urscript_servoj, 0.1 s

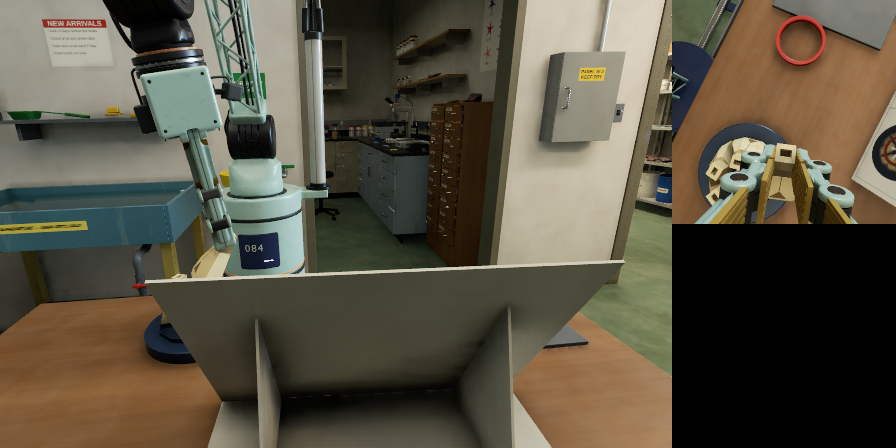R joints 5 28 111 10 49 -117, 679 -9 219, -11 14 -98, 96 28 -7, 19. Torso joints 155. Camera 1265 103 399, -95 12 -29, 13 99 -2
servoj([0.0799, 0.4883, 1.9332, 0.1699, 0.8496, -2.0464])
rq_move(227)
set_torso([0.155])

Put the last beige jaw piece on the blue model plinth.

servoj([0.1856, 0.5346, 1.8517, 0.2040, 0.9992, -2.3590])
rq_move(243)
